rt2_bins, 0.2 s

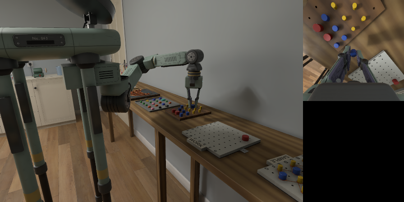R 618 -71 91, 0 1 -100, 70 -72 -1, 16. Base. Camera 6 -788 383, 44 86 -28, 88 -46 -4

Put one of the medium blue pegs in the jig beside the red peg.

0 126 92 128 128 128 128 254 128 128 128
